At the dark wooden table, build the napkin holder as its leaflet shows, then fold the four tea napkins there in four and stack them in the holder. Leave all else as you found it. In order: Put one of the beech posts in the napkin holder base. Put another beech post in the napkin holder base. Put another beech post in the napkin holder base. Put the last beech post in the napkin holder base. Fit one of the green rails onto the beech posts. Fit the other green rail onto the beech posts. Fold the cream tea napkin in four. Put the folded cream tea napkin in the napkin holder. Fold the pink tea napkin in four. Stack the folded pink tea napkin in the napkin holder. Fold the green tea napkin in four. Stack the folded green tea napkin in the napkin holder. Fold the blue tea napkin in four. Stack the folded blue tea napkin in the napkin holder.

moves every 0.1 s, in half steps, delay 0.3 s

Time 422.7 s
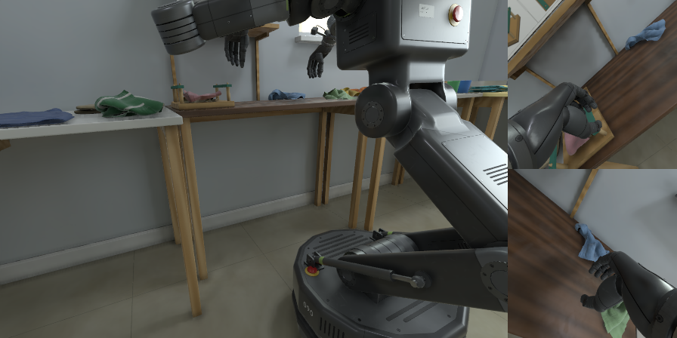C519 R580486565499600500459500591047t515516625i521578626m504578625r487578622l472580609e667419527 L493477498494598520525521405025t515473625i521433625m504433625r487433622l473431609e464466403

R583504518500522500500t500507499i500495500m500497500
R587504520500522500500t500498500i500499500m500499500
R585506519501522498500t500504500i500497500m500499500
R585506519501522498500t500497501i500501500m500499500e549510477 L501498498
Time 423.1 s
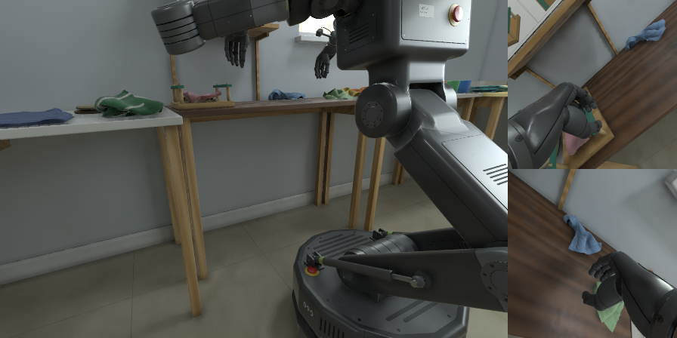C519 R591488568499600500468500595038t515522624i521574625m504576625r487574622l472576609e673421526 L493477498494598520525521405025t515473625i521433625m504433625r487433622l473431609e464466403

R583506518500522500500e549518477
R584506521500522500500e551530478
R583512520500522500500e548534478
R583518520501522498500e541530479
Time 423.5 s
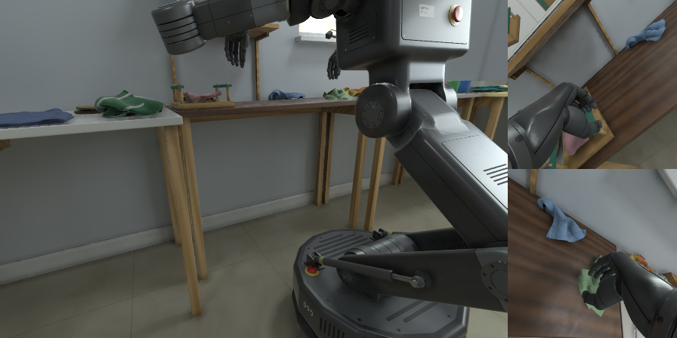C519 R607489572500600501482499598035t515523624i521572625m504574625r487574622l472576609e684424522 L493477498494598520525521405025t515473625i521433625m504433625r487433622l473431609e464466403

R576532516499520497500
R567546516498518499500
R551560512500512500500e523538492
R536568508500508500500e515542494
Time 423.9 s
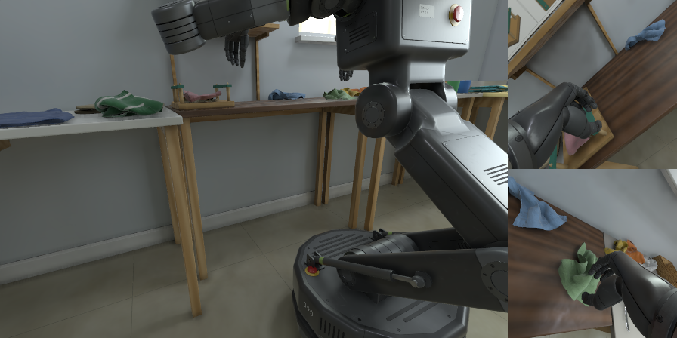C519 R622492576500600501496499600037t515521625i521573625m504573625r487574622l472576609e693429517 L493477498494598520525521405025t515473625i521433625m504433625r487433622l473431609e464466403

R519562503
R508546502
R501524498
hold
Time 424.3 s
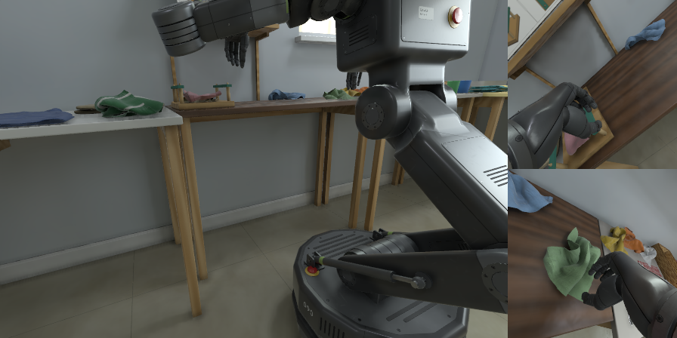C519 R631504579500600500504500600037t515521625i521573625m504573625r487574622l472576609e698436515 L493477498494598520525521405025t515473625i521433625m504433625r487433622l473431609e463467403

R499498497
hold
hold
hold
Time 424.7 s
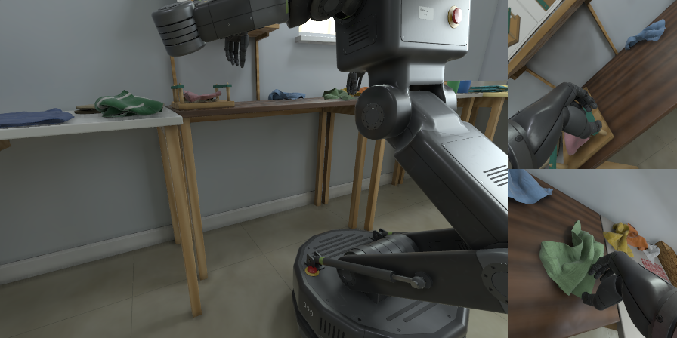C519 R632508579500600500504500600037t515521625i521573625m504573625r487574622l472576609e697438516 L493477498494598520525521405025t515473625i521433625m504433625r487433622l473431609e463467403

R501498498
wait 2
R501504498
R503514499
R504524502500502500500
R504528502499502502500
R502524501
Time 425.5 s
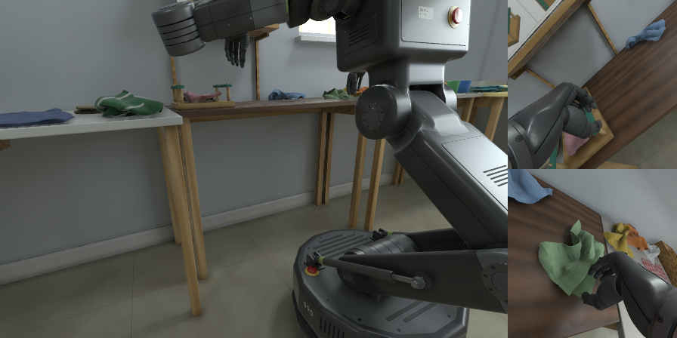C519 R632509579500600500504500600037t515521625i521573625m504573625r487574622l472576609e697438516 L493477498494598520525521405025t515473625i521433625m504433625r487433622l473431609e463467403

R503516499
R504512497
R504510497
R504508497
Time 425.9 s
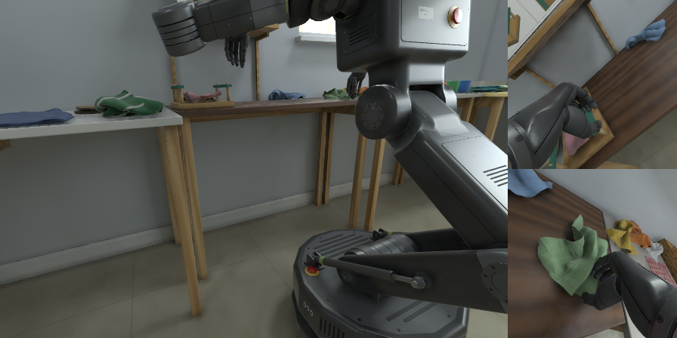C519 R632513579500600500505500600037t515521625i521573625m504573625r487574622l472576609e697440517 L493477498494598520525521405025t515473625i521433625m504433625r487433622l473431609e463467403

hold
hold
R504506497m500500501
hold
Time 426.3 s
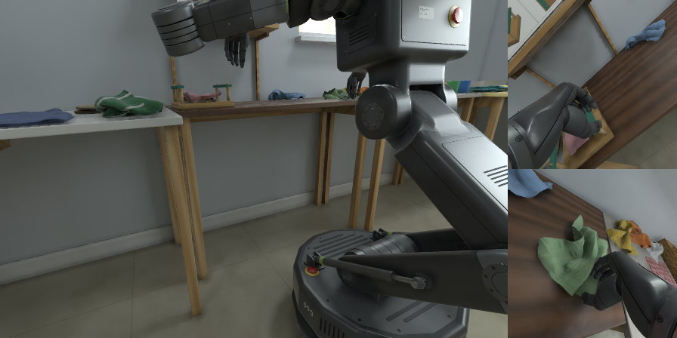C519 R632513579499600500505500600037t515521624i521573625m504573625r487574622l472576609e697440517 L493477498494598520525521405025t515473625i521433625m504433625r487433622l473431609e463467403

hold
Rt500505500i500496500m500495500r500495500l500495500
hold
Rt500506500i500495500m500495500r500495500l501495500
R503508499t500506500i500495500m500495500r500495500l501495500
R503508499t500506500m500495500r500495500l500495500
Rt500506499i500495500m500495500r500495500l500495500
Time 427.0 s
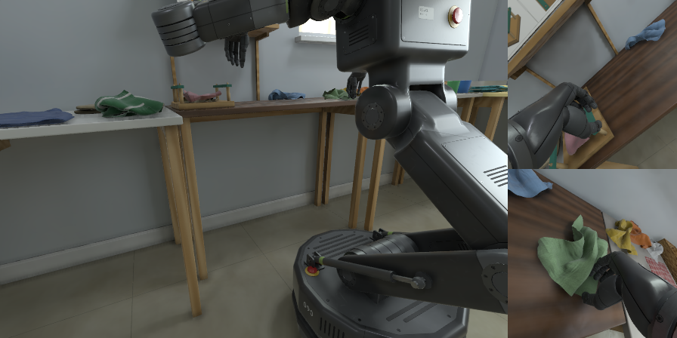C519 R632513579500600500505500600032t515522625i521570625m504569625r487570622l472572609e697440517 L493477498494598520525521405025t515473625i521433625m504433625r487433622l473431609e463467403

Rt500507499i500495500m500495500r500495500l500495500
R504506500i500495500m500495500r500495500l500494500
R504506497t500504500i500495500m500495500r500495500l500494500
Rt500504500i500495500m500495500r500495500l500494500
